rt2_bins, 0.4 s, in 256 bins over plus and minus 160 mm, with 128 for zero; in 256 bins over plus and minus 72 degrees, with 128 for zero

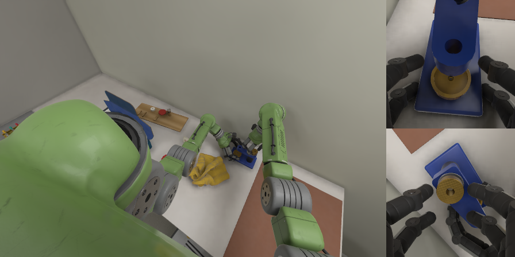R 602 71 977, 0 -1 -100, -90 44 0, 37, tips 18 -26 147, 18 27 147, -18 27 147, -18 -26 146. L 585 128 888, 15 -77 -62, -98 -19 0, 59, tips 18 38 147, 18 -37 146, -18 -44 147, -18 43 147. Base. Head 39 51. Camera 94 49 1654, 48 39 -78, 63 -78 0

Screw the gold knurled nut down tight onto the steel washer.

0 117 128 128 129 128 212 182 128 130 129 128 126 128 128 128 128 128 128 128 128 128 128 128 128 128 135 128 128 128 128 128 128 128 128 128 128 128 128 128 128 128 128 128
